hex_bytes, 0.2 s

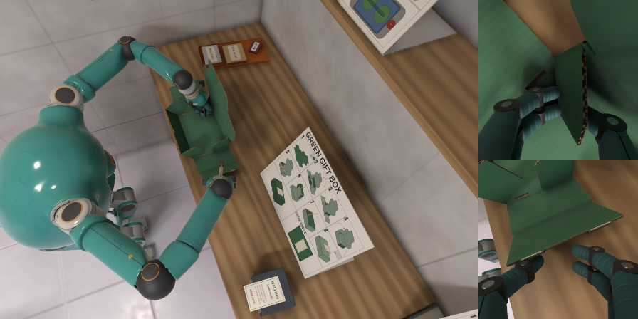R -43 1066 480, -5 85 52, 100 5 2, 34, tips 0 -27 146, 12 25 146, -12 25 147. L -116 1112 827, 29 95 8, 87 -23 -43, 0, tips 0 11 146, 12 -6 145, -12 -3 143. Base. Camera 1979, 3 88 47, 100 -3 0

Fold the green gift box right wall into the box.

9B77D87A18F17C36C29DC8007957F4800861801800850800800800800800800800FFF800800800800800800800800800800800800
